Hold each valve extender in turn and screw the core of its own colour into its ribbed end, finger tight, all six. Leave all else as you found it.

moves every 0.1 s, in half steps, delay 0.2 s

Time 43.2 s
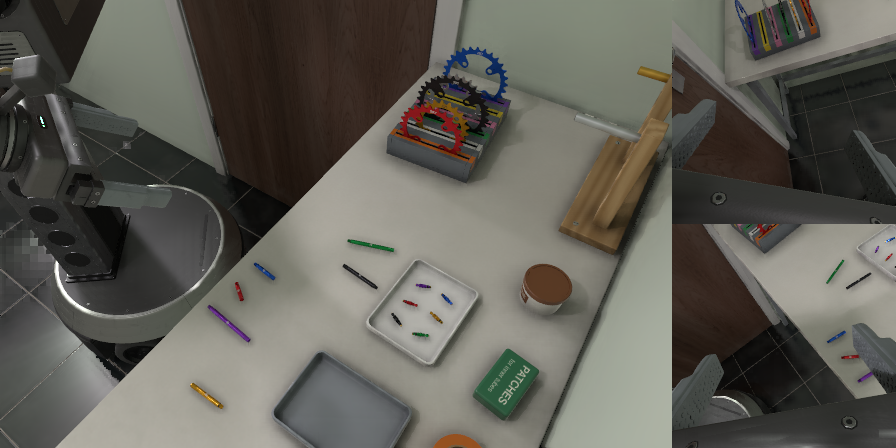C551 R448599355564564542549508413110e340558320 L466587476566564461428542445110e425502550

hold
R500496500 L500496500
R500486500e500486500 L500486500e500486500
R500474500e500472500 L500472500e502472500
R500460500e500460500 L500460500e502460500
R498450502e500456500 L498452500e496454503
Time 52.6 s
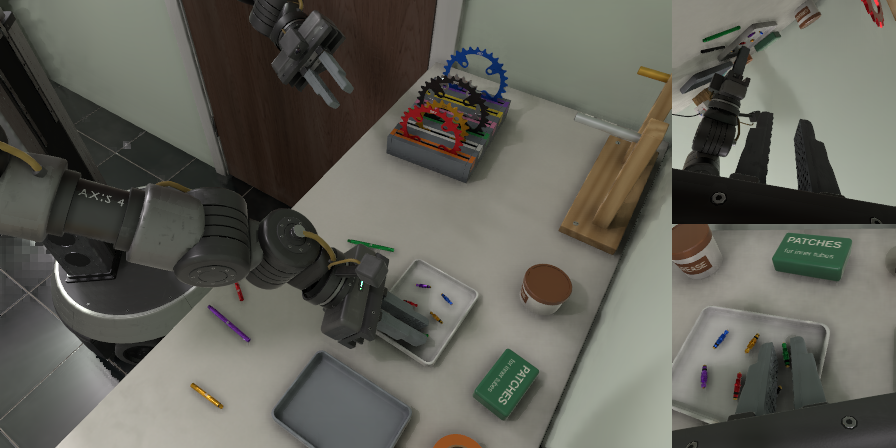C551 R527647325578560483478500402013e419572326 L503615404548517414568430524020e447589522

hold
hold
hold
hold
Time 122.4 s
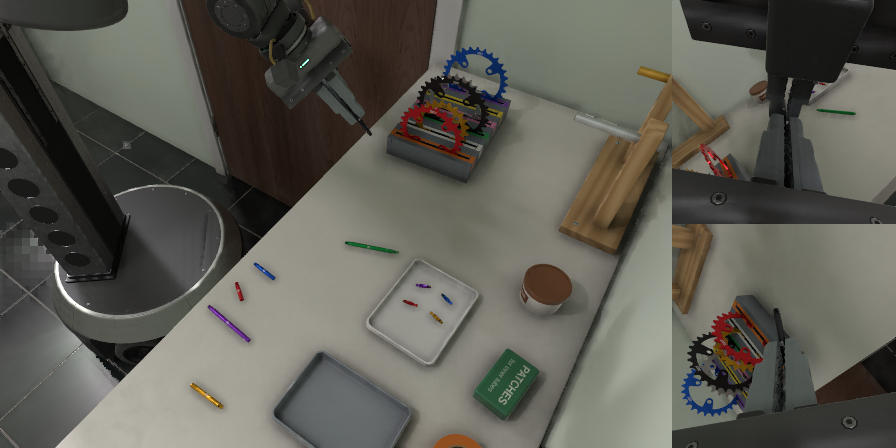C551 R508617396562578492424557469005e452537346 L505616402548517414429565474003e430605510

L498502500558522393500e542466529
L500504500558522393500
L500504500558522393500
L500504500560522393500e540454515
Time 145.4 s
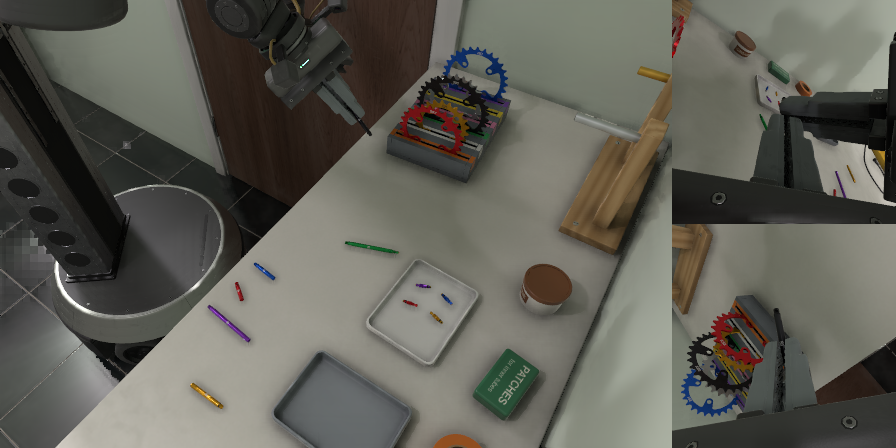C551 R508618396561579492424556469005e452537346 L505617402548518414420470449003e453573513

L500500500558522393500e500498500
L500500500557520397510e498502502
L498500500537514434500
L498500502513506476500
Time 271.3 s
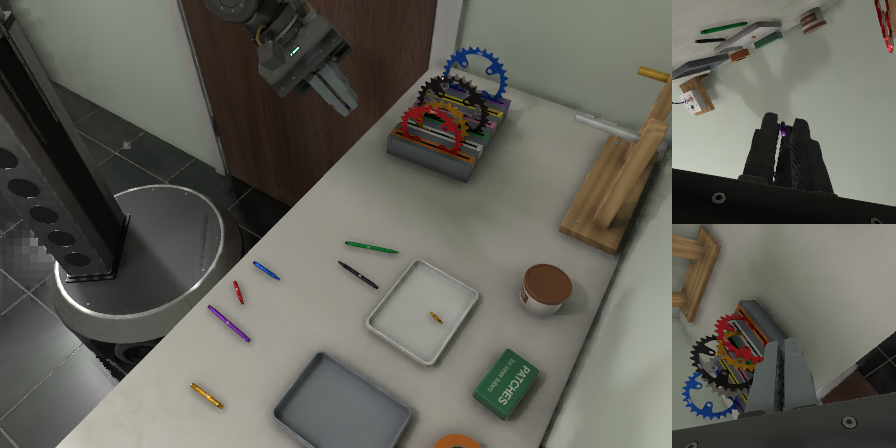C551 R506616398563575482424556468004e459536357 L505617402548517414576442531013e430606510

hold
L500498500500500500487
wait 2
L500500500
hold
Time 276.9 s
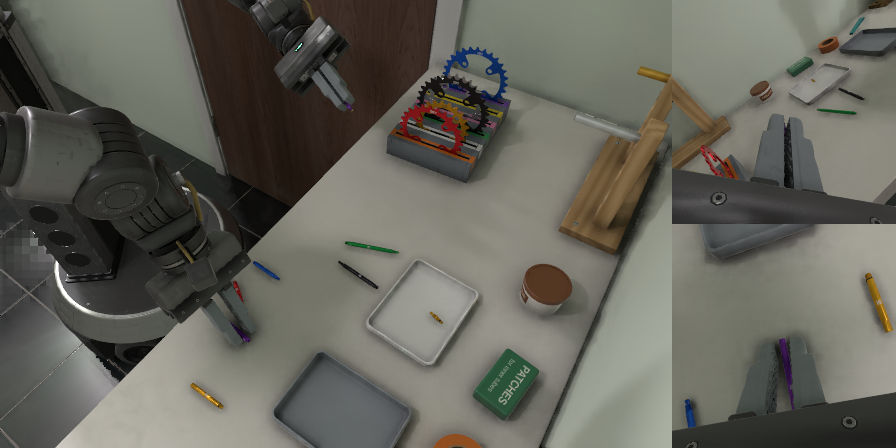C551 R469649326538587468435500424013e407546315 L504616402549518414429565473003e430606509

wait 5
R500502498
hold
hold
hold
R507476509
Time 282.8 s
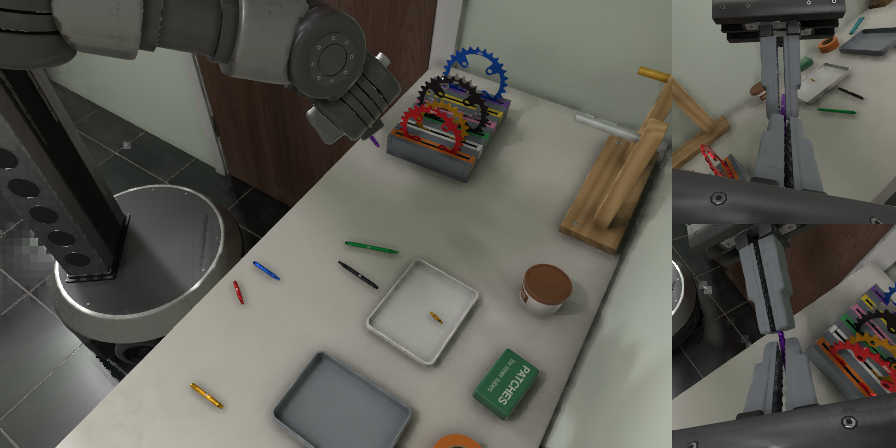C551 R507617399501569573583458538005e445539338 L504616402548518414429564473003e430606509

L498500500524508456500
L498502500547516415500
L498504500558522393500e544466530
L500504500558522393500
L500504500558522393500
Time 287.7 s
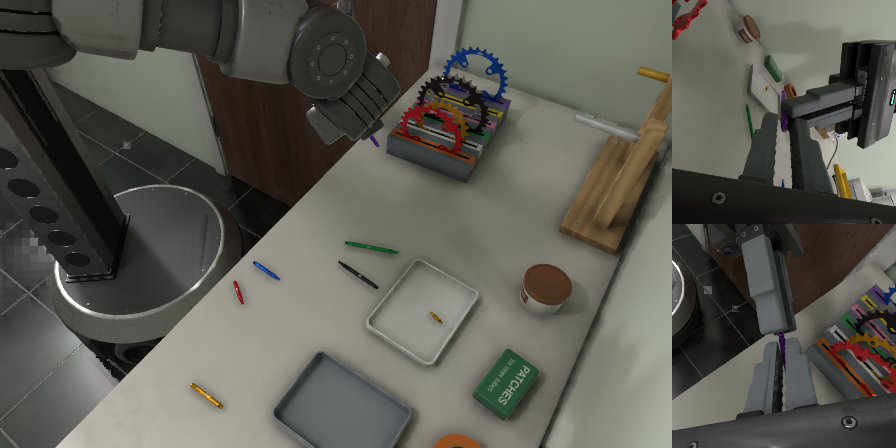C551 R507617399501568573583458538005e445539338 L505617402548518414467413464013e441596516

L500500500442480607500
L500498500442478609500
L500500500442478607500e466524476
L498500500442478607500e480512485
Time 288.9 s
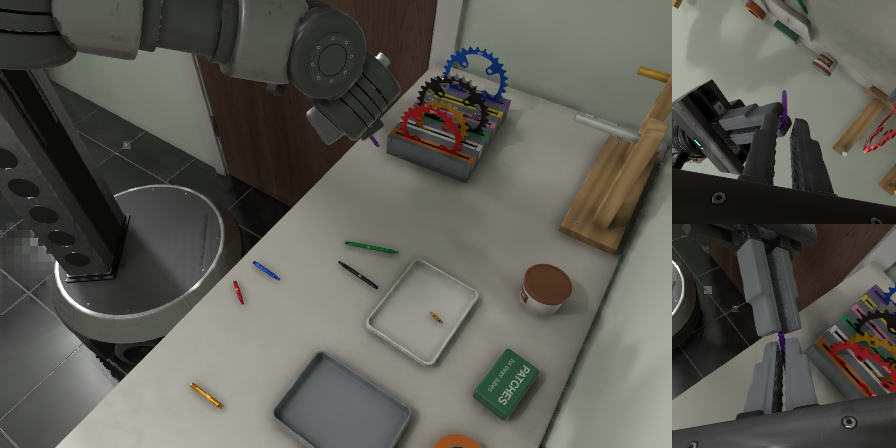C551 R507617399501568573583458538005e445539338 L505617402548517414565558548013e430606510

L500500500440478609500e498500498
L500500502442478607500e500500500
L498500500442478607500e500498502
L500500500440478609500e502498502
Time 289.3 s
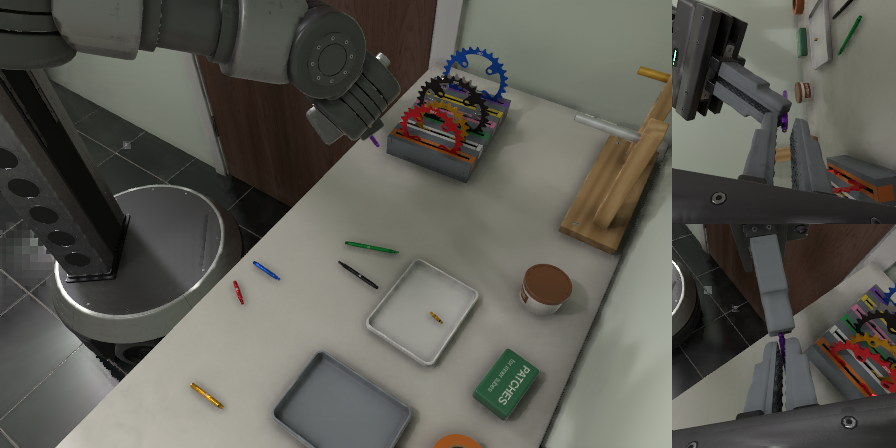C551 R507617399501568573583458538005e445539338 L505617402549517414495598517013e430606509

L500498500445480600487e500500498
L500500502465488565500
L500500500485494526500
L500500500
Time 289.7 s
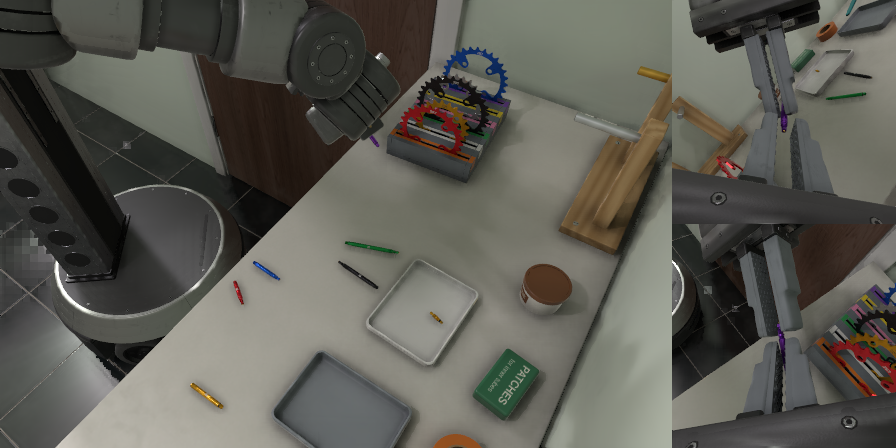C551 R507617399501568573583458538005e445539338 L505617402549518414436574479013e430605509

hold
hold
L500500500522510457500e523486519
L500500500547518413500
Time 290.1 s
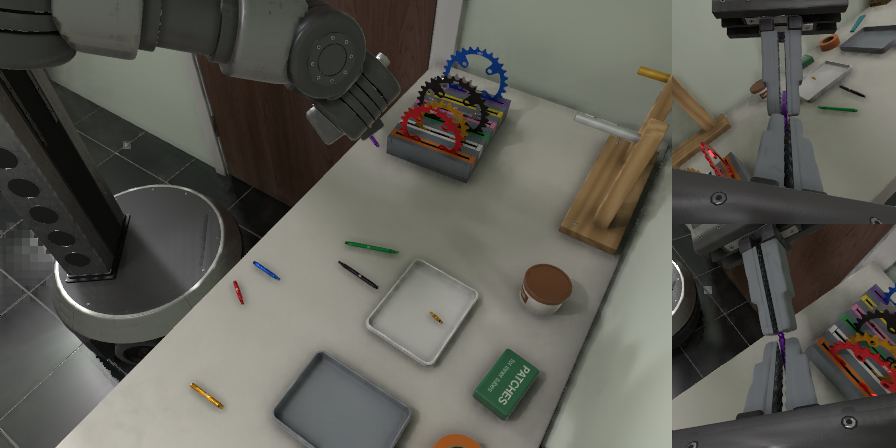C551 R507617399501569573583458538005e445539338 L505617402549518415429564473003e430606509

L500498502558522393500
L500498502558522393500e542462527
L500500500558520395500
L500500500558520393500e541454517
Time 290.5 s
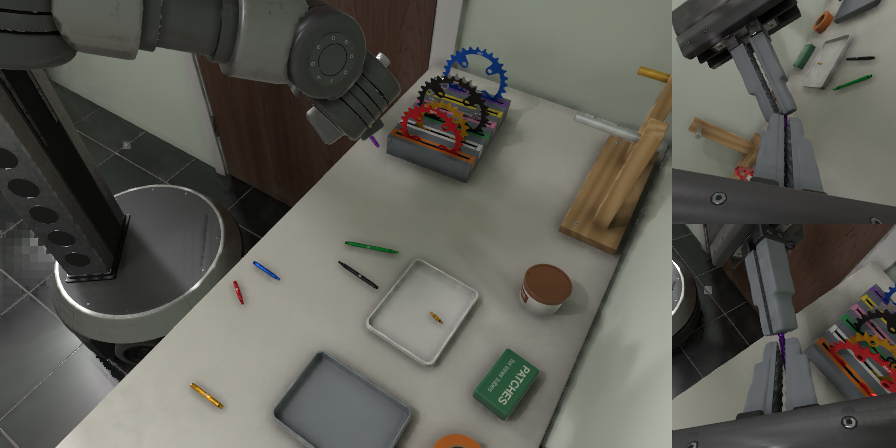C551 R507617399501569573583458538005e445539338 L505617402549517414476597506003e437600515

L500500500560522393500
L500498500560522391500
L500500500558522391500e534450499
L498500500558522391500
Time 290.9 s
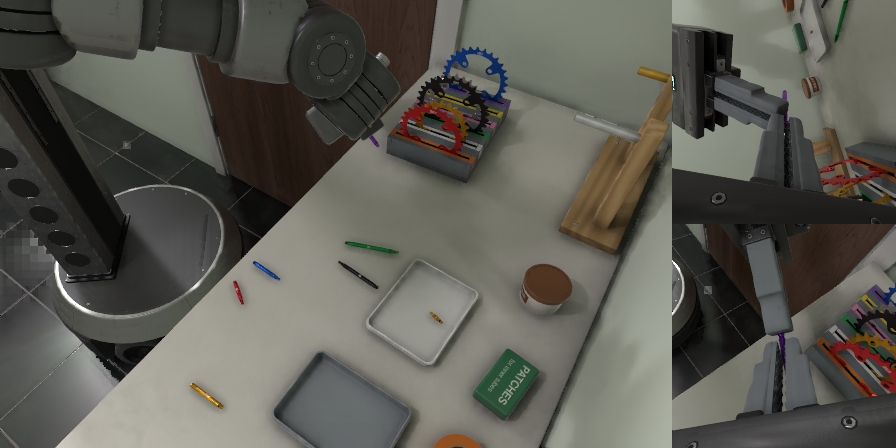C551 R507617399501569573583458538005e445539338 L505617402549517414542581540003e444593517

L498498500558520393500
L498500498560520393500e524444485
L500500498558522393500
L500500500558522393500
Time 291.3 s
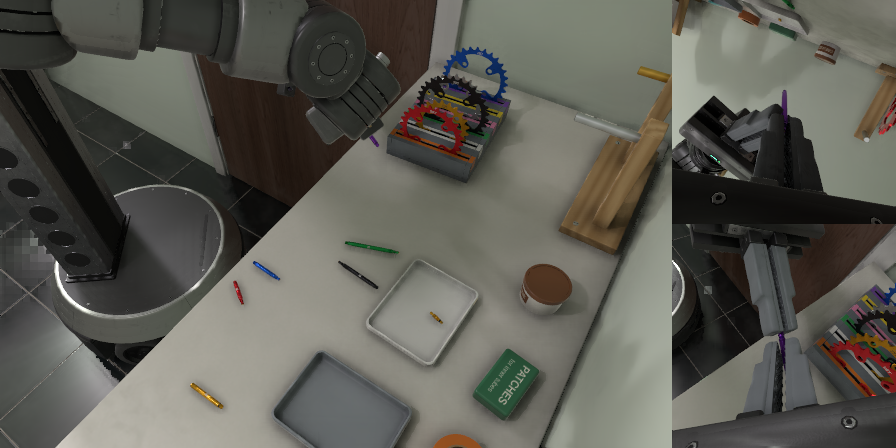C551 R506617399501568573583458538005e445539338 L505617402548516414587495548003e451580516

L500500500560522393500e509476491
L500500500560520393500e502494500
L498500500558522391500e500500500
L498500500558522391500e500500500
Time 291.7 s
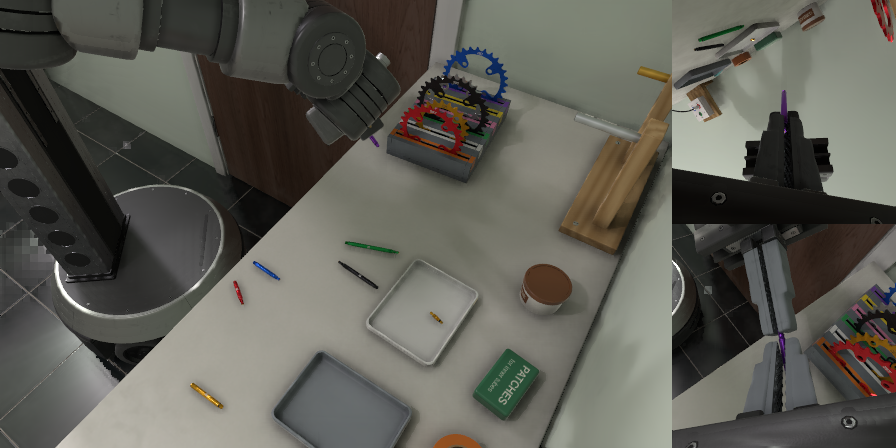C551 R507617398501569573583458538005e445539338 L505617402547517414565427521003e453574513

L500500500558520393500e498504502
L500500500560522391500e500500500
L500500500558522393500e500498500
L498500500558522391500e502498498
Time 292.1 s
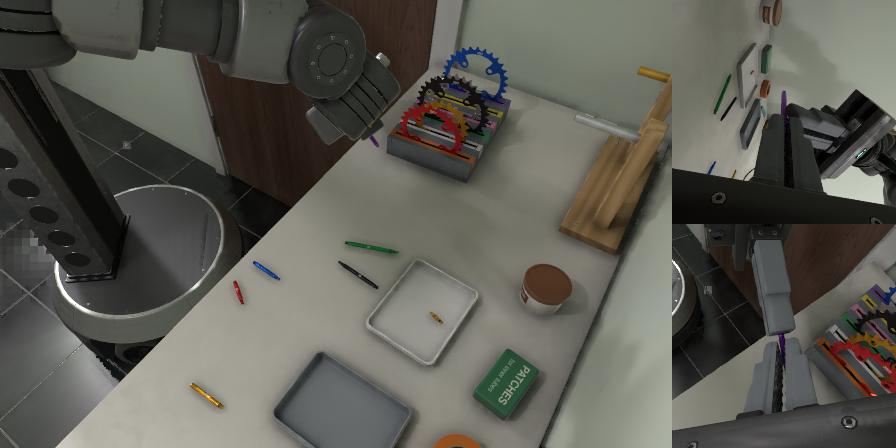C551 R507617399501569573583458538005e445539338 L505617402548518414495403477003e453574513

L498500500558522393500e502498498
L500500500560522391500e500498500
L500500500558522393500e498502500
L500500500558522393500e500502498
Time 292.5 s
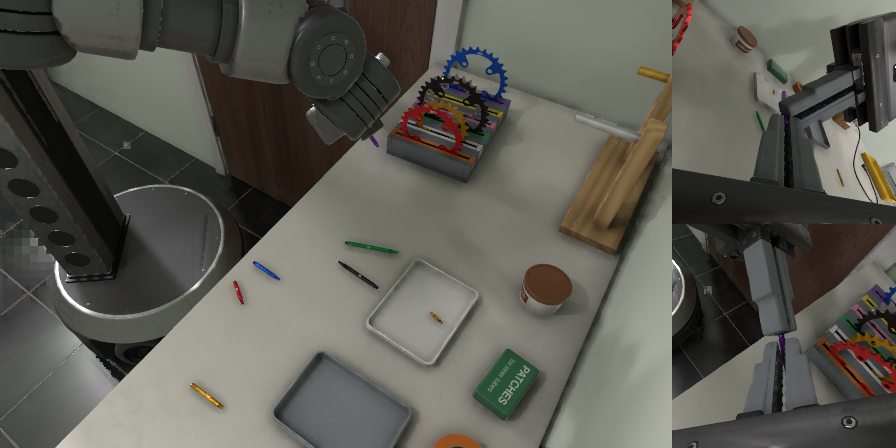C551 R506617399501569573583458538005e445539338 L505617402548518414423461449003e454573513

L500500500558522391500e498500500
L500500500555520398510e498502500
L500500500535514433500
L500500500515506474500
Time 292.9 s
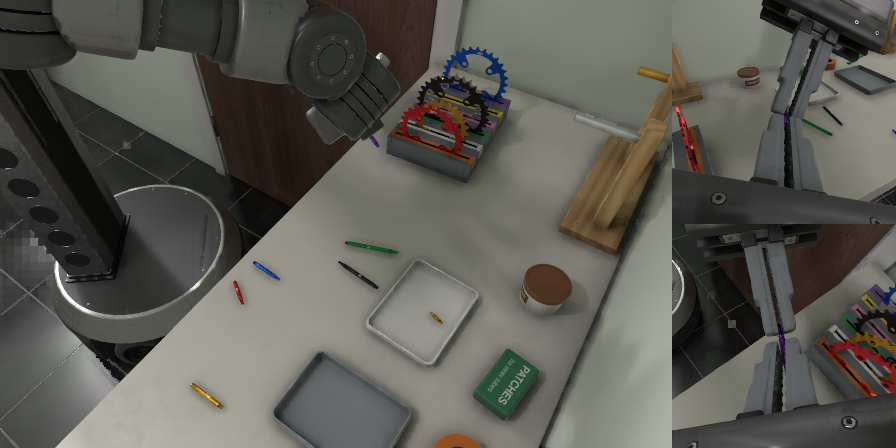C551 R507617399501569573583458538005e445539338 L505617402548518414416536460003e453573513

hold
hold
L498498502500500500500
hold
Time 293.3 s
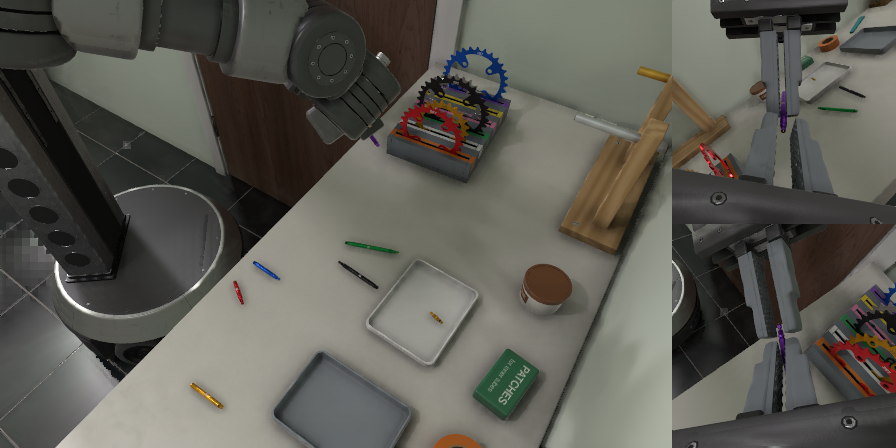C551 R507617399501568573583458538005e445539338 L505617402548518414428564473013e453573513

hold
hold
L500500500478492543500
L500500500453482587500
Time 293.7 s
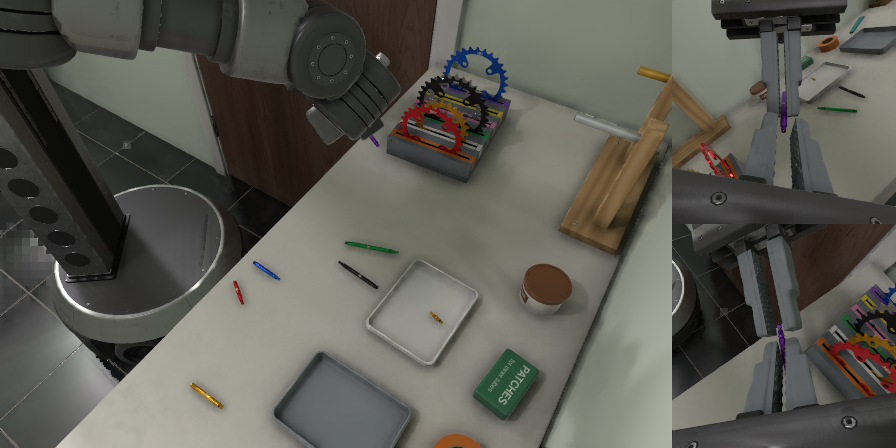C551 R507617399501568573583458538005e445539338 L505617402548518414429565473013e454573513

L500500500442478609500
L500500500440478607500
L500500502442478607500
L498500500442478607500
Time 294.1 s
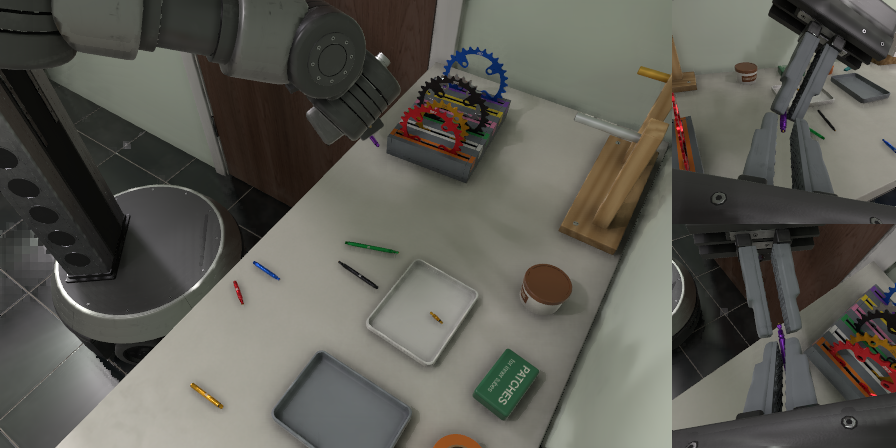C551 R507617399501568573583458538005e445539338 L505617402548518414412504452013e451580516

L500498500442478607500
L500498500440478607500
L500498502440478609500
L498500500442478609500
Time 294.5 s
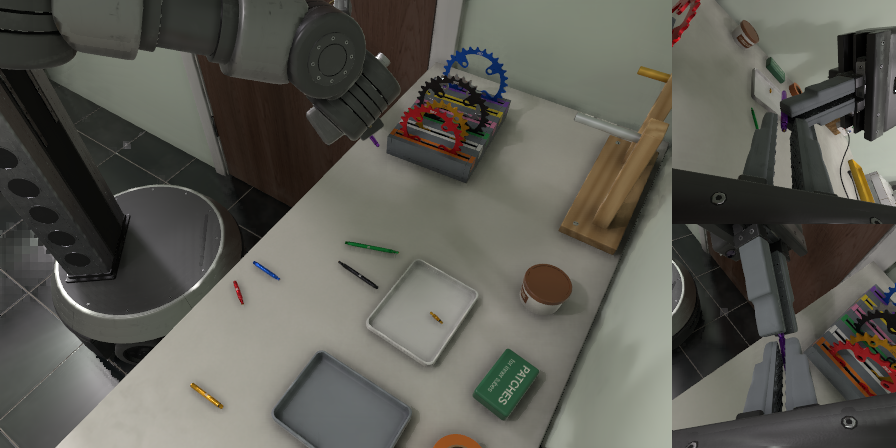C551 R507617399501568573583458538005e445539338 L505617402548518414449426456013e445591517

L500500500442478607500
L500498500442480605500
L500500500442478607500
L500500500442478607500e468522476
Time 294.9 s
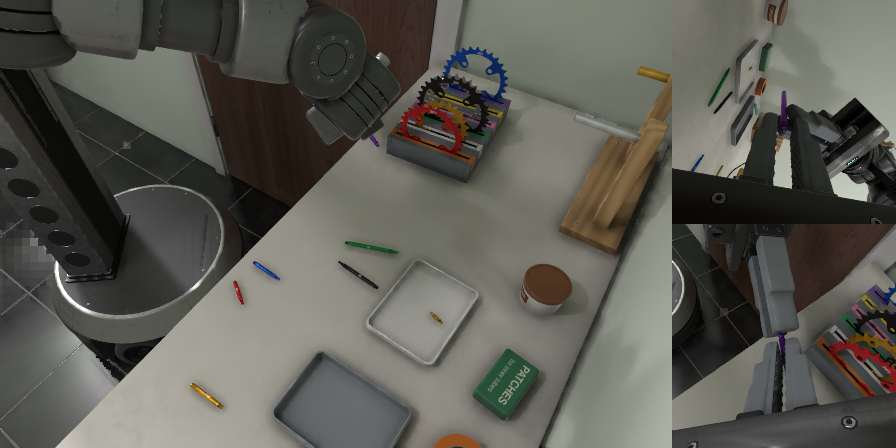C551 R507617399501568573583458538005e445539338 L505617402547517414534406500013e435602513

L498500500440478609500e486510490
L500498500442480605500e498502498
L500498502442478607500e498502498
L500500500442478609500e498502498
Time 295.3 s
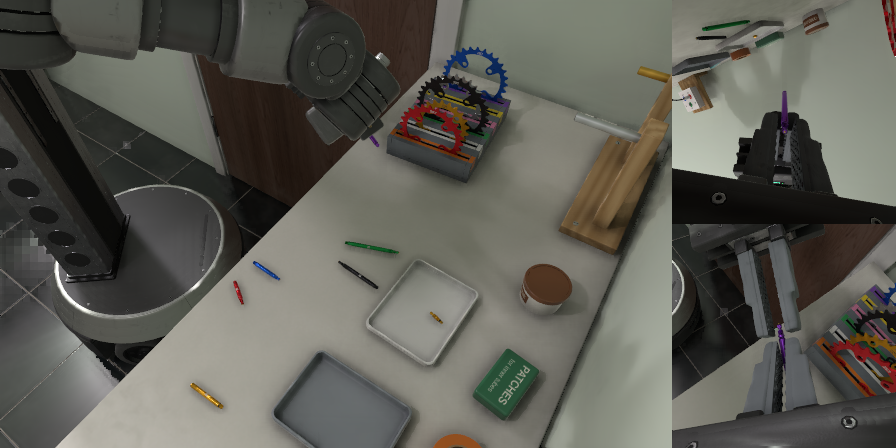C551 R506617399501568573583458538005e445539338 L505617402548517414581454536013e431605510

L500498500440478609500e500500502
L500500500440478607500e502498502
L500500502440478609500e502498502
L500500502442480607500e500500498
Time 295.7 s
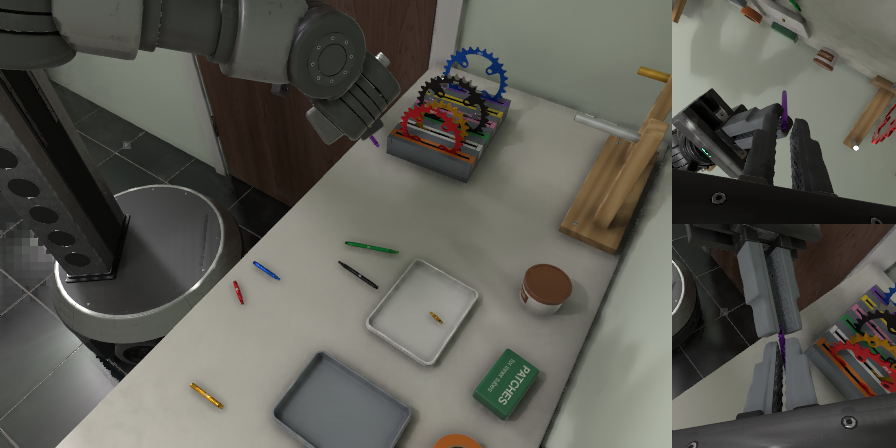C551 R506617399501568573583458538005e445539338 L505617402549517414576539551013e430605509

L500498500440480609500e500502498
L500500500440478609500e502500502
L500500500442478607500e500498502
L500500500442478607500e500498500
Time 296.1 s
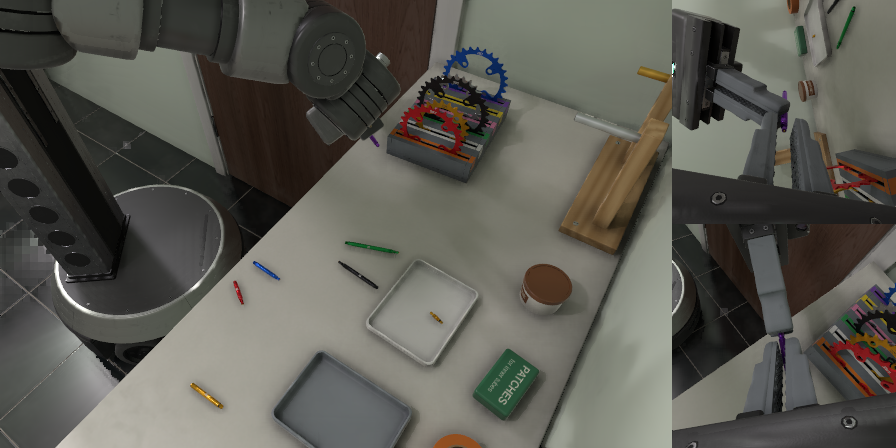C551 R507617399501568573583458538005e445539338 L505617402549517414504597522013e431605509

L498500500442480607500e500500500
L498500500443480603487e500502500
L500498502463486566500
L500500500487494526500
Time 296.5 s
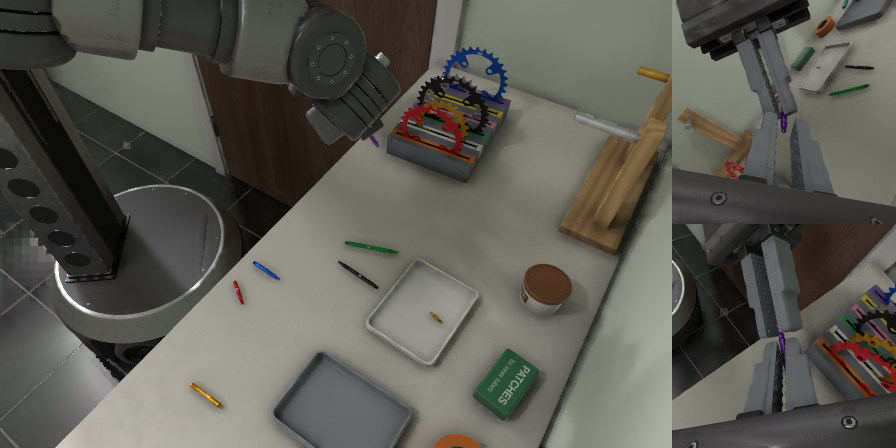C551 R507617399501568573583458538005e445539338 L505617402548518414436573479013e431605509

hold
hold
L500500502500500498500
hold
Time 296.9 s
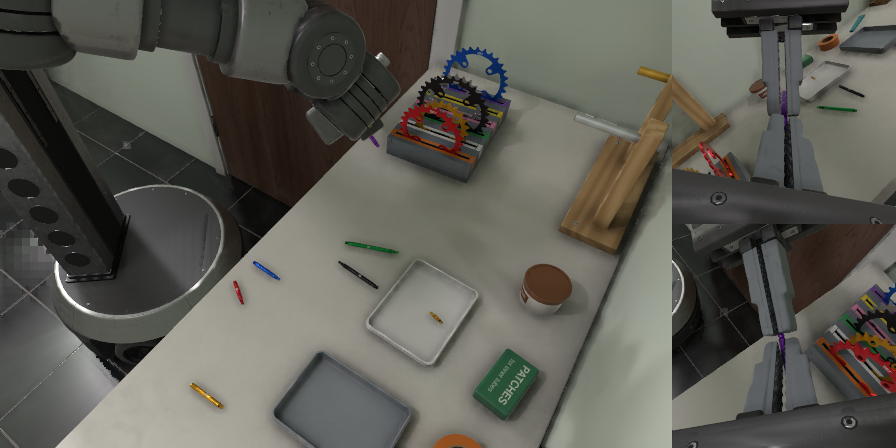C551 R507617399501569573583458538005e445539338 L505617402549518415428564473003e430606509

hold
hold
L500500500522508457500
L500498500547518415500e536474527
L500498500558522393500
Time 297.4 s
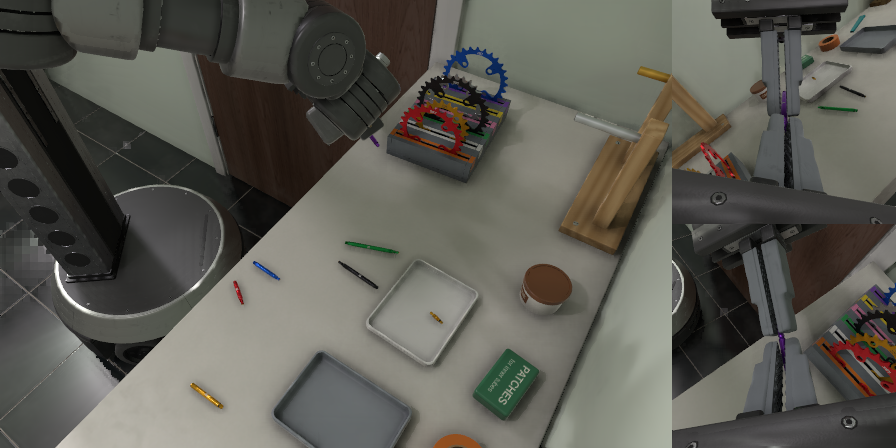C551 R507617399501568573583458538005e445539338 L505617402549518414429565473003e430606509

L500498500560522393500e544460526
L500500500558522393500
L500498500560522391500e543454516
L498500500558522393500
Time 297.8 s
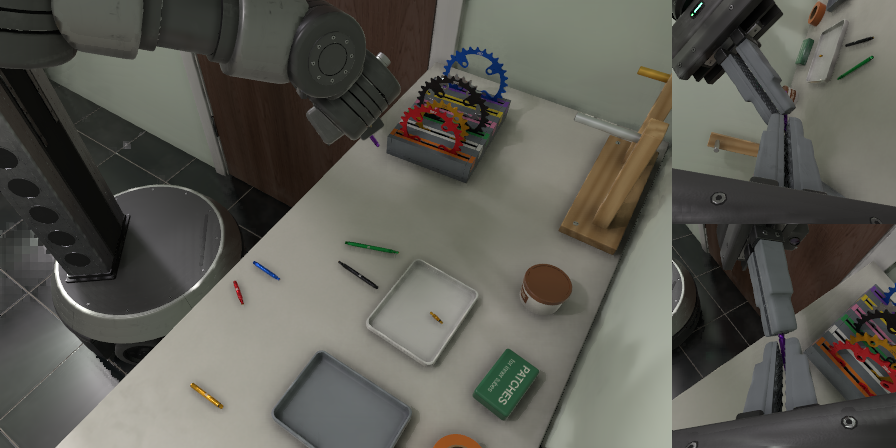C551 R507617399501569573583458538005e445539338 L505617402549517414485598511003e437600514

L500500500558522393500e537450505
L500500500558522393500
L500498500560520391500e532446496
L498500500558520393500
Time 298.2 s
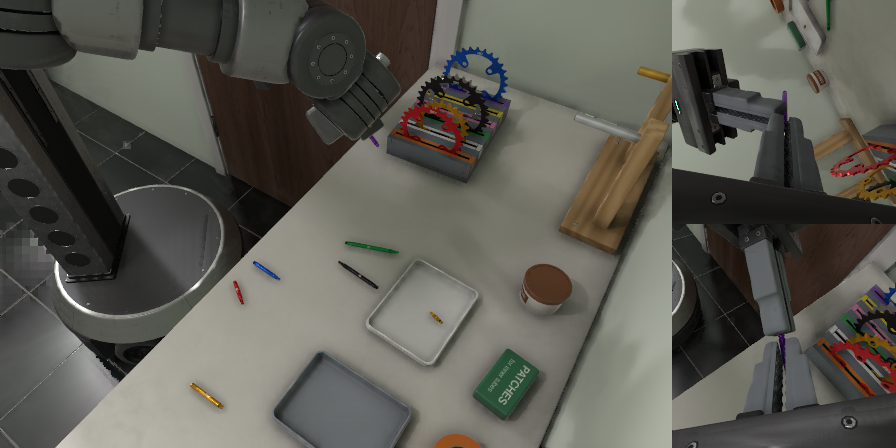C551 R507617399501569573583458538005e445539338 L505617402548517414566558548003e447588517

L500500500560522391500e526444484
L500500498558522393500
L500498500558522393500
L498500500558522393500e507480491
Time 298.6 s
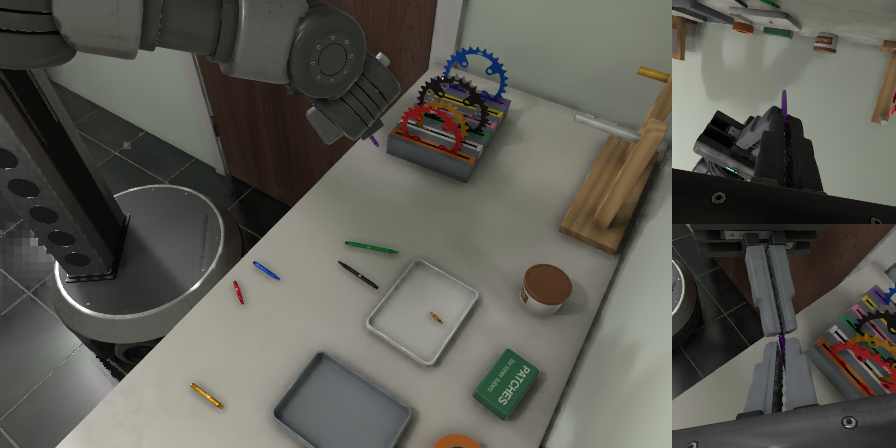C551 R506617399501569573583458538005e445539338 L505617402548517414587484546003e451580515

L498500500558520393500e502496498
L498500500558520393500e500502500
L500500500558522393500e500498500
L500500500558522391500e500500498
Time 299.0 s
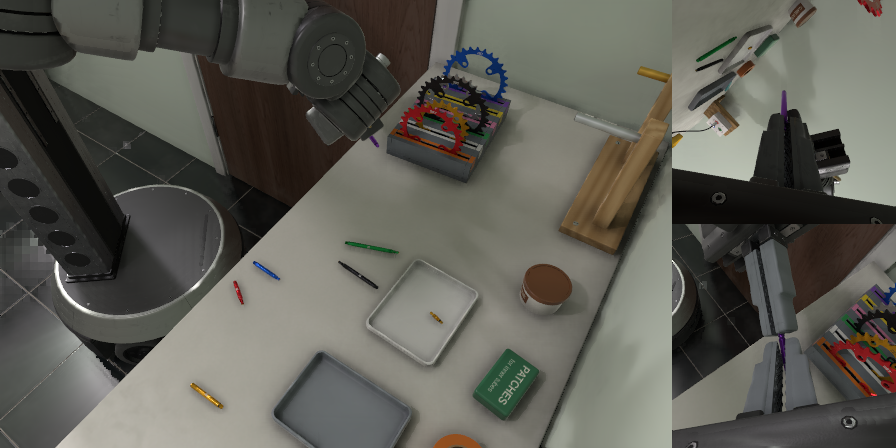C551 R506617399501568573583458538005e445539338 L505617402548517414550414511003e453574513

L500500500558522391500e500500500
L500500500560522391500e500500502
L500498500560522393500e500500502
L498500500558522391500e500500500
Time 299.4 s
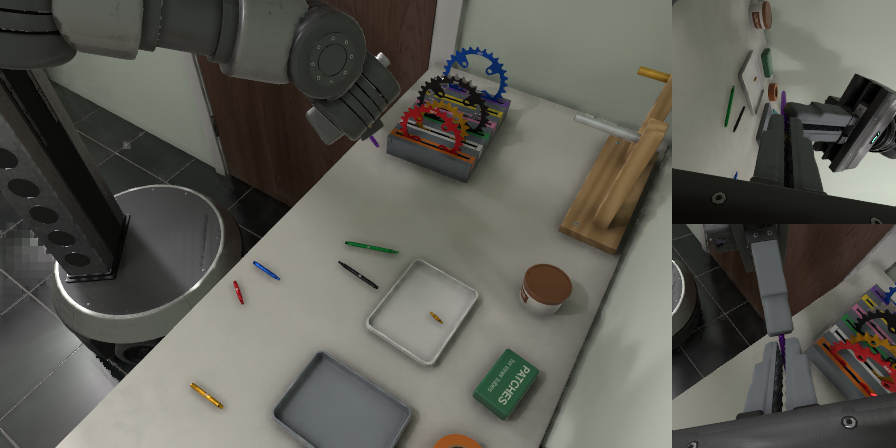C551 R507617399501569573583458538005e445539338 L505617402547518414467413464003e453573513

L498500500558522391500e500500498
L500500500558522391500e500500498
L500498500560522391500e500502500
L500500500558522391500e498504500
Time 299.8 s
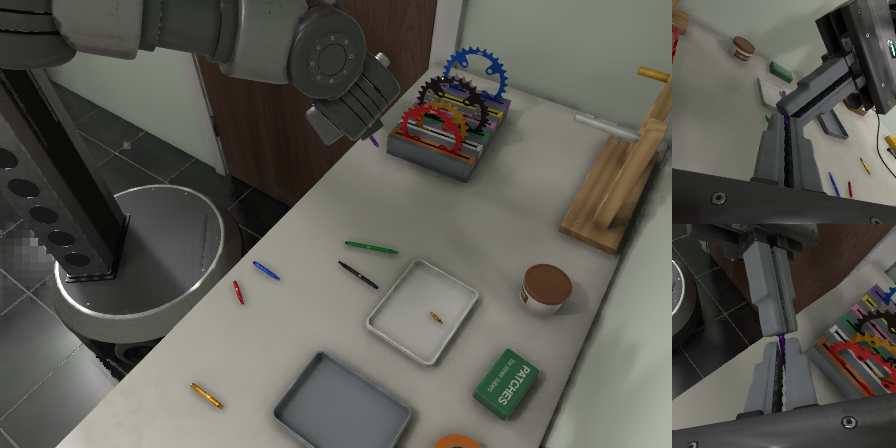C551 R506617399501569573583458538005e445539338 L505617402548518414416482449003e453573513

L500500500555520400510e500500498
L500500500535514435500
L500500500515506474500
hold
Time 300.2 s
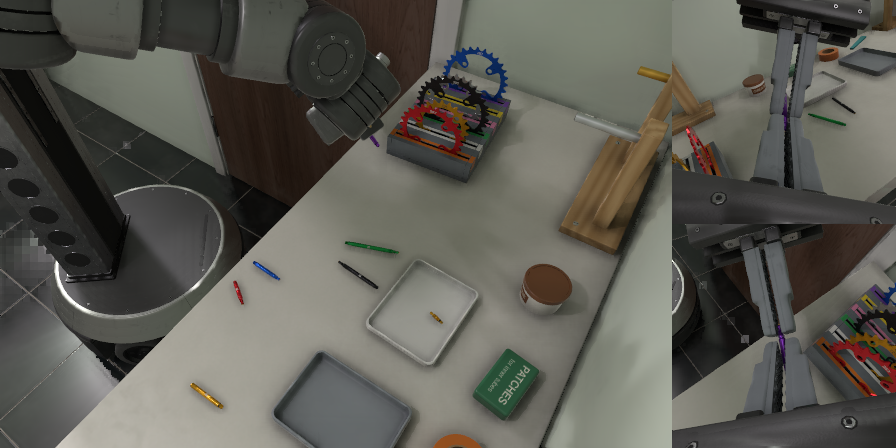C551 R507617399501569573583458538005e445539338 L505617402549518415426560471003e454573513

hold
hold
L498500500476490544500
L498500500453482587500
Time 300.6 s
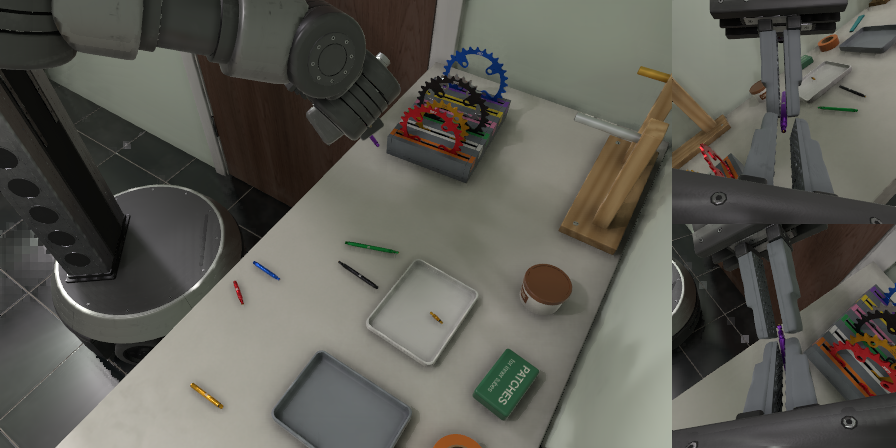C551 R507617399501568573583458538005e445539338 L505617402548518414429565473013e454573512

L498500502442478607500
L500498502440478607500
L500500502442478607500
L500498500440480607500
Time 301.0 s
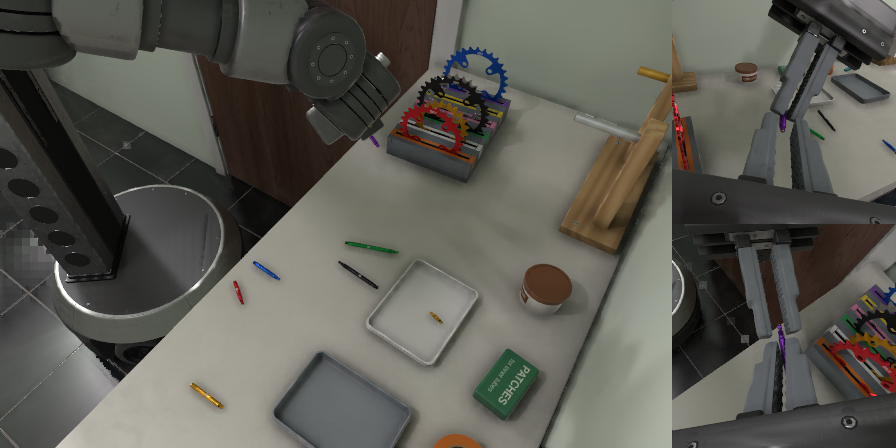C551 R507617399501568573583458538005e445539338 L505617402548518414413504451013e451580516

L500498500440478607500
L500500500442478607500
L500500500442478609500
L500500502442480607500
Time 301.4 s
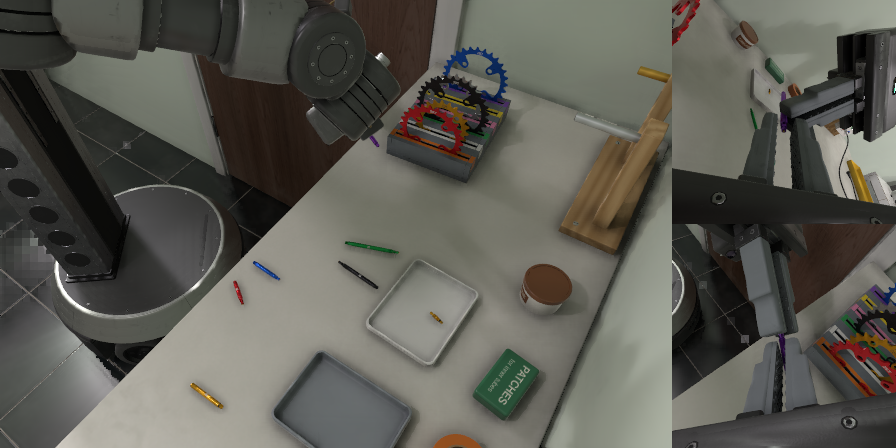C551 R507617399501568573583458538005e445539338 L505617402548518414450425457013e445591517

L500498500442480605500
L500498500442478607500
L500500500442478609500
L498500500442478607500e469522478
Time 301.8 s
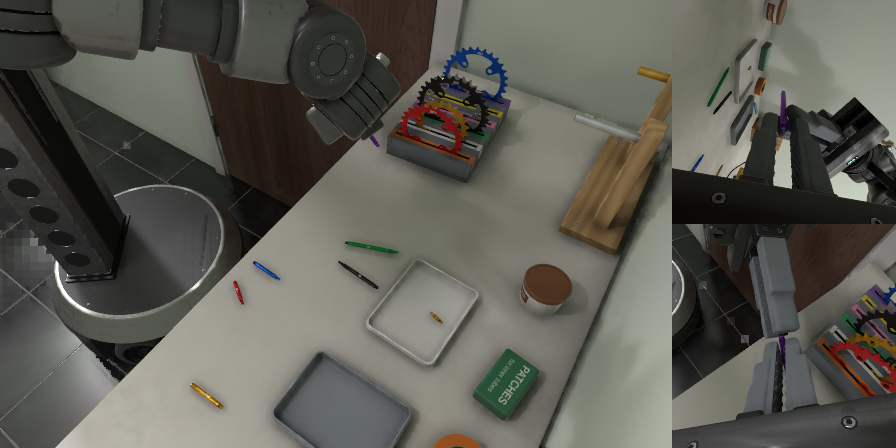C551 R507617399501568573583458538005e445539338 L505617402547517414534406500013e435602512

L498500500442478607500e487508492
L500498500442478607500e498502498
L502498502442480607500e500500500
L500500500440480607500e498502498
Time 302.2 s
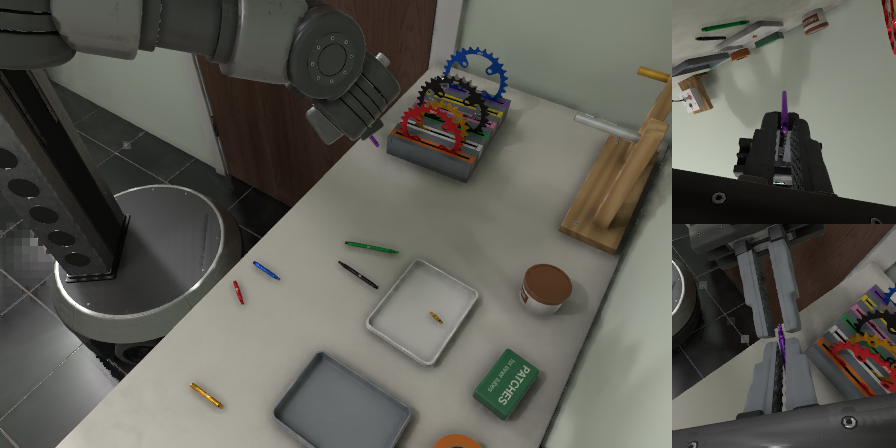C551 R506617399501568573583458538005e445539338 L505617402548517414581454536013e431605510

L500500500442478607500e500500500
L498500500440478609500e500500502
L500498502440478607500e500498502
L500500502440478609500e500498502
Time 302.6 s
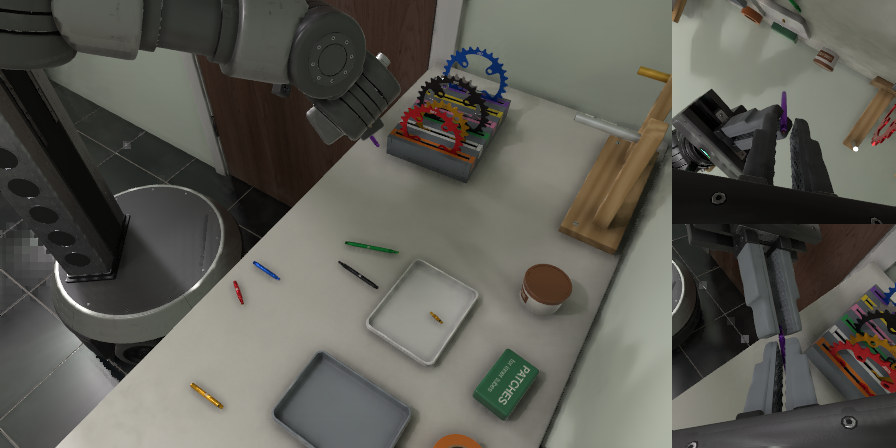C551 R507617399501568573583458538005e445539338 L505617402548517414577539551013e431605509

L500500500442480607500e500500498
L500498500442480607500e502500500
L500500500442478607500e502500500
L500498500440478609500e502498502
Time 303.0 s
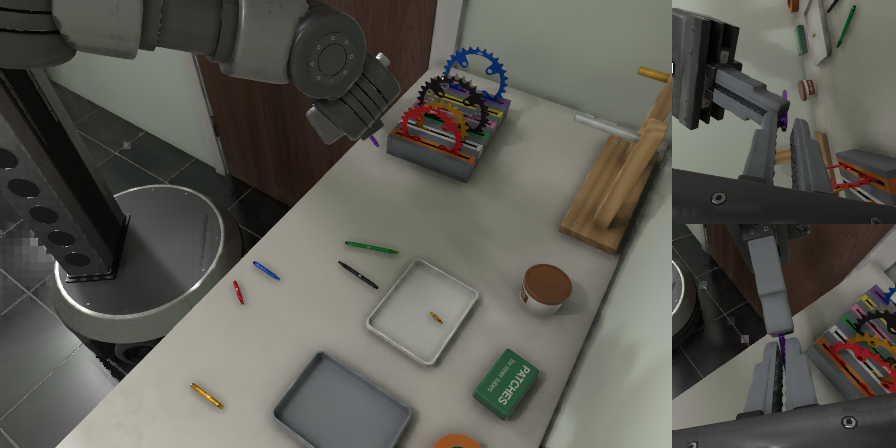C551 R507617399501568573583458538005e445539338 L505617402549517414515595527013e431605509

L498500500440478609500e500500498
L498500500443480603487e502498502
L498500500465488565500
L500500502485496526500
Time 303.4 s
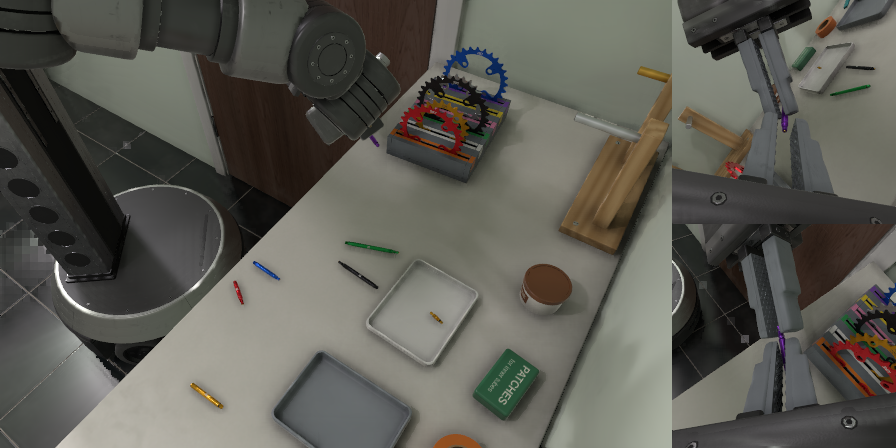C551 R507617399501568573583458538005e445539338 L505617402549518414436574479013e431605509

hold
hold
hold
L500500500524508456500e509496507
L500500500547516413500
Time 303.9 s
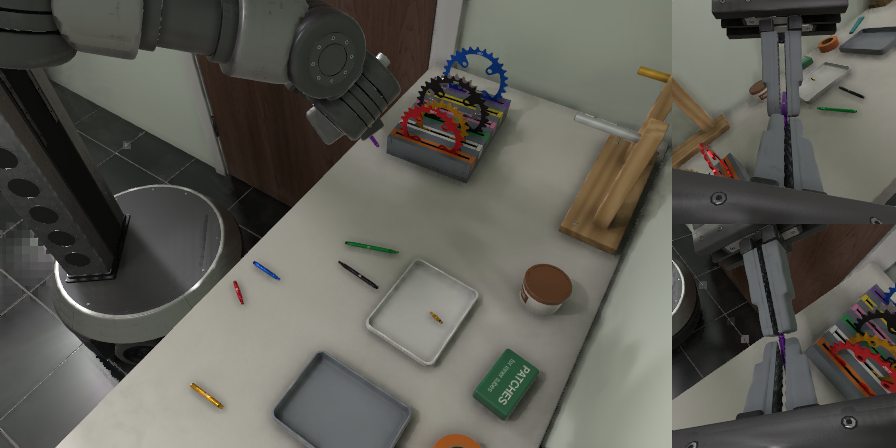C551 R507617399501569573583458538005e445539338 L505617402548518414428564473003e431605509

L500500500558520393500
L500498500560522393500e542464527
L500498500560522393500
L500498500558522393500e543454518
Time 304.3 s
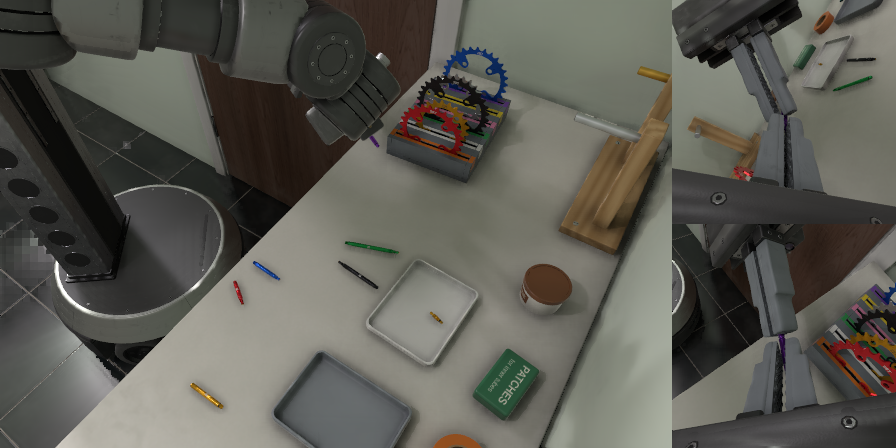C551 R507617398501569573583458538005e445539338 L505617402549517415467594500003e434603512

L500500500558522393500
L500500500558522393500
L500500500558522393500e534450501
L500500500558522393500
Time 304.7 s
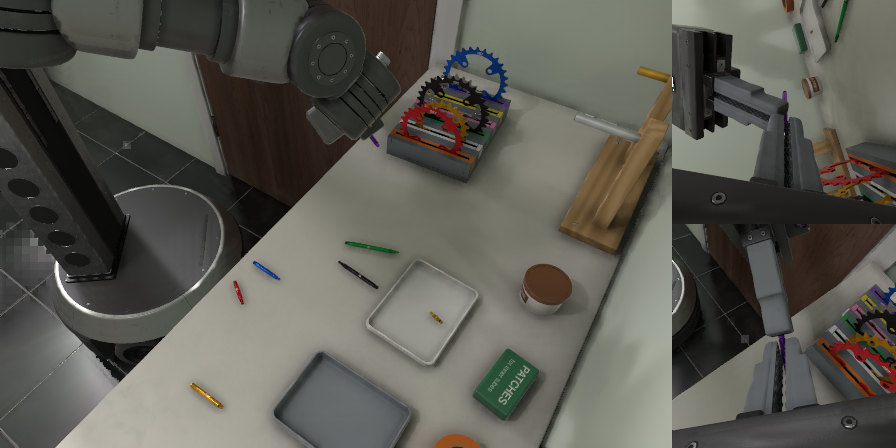C551 R507617399501569573583458538005e445539338 L505617402549517414543581540003e443594516

L500498500558520393500
L500500500560520391500e526444486
L498500498560522391500
L500500498560522391500
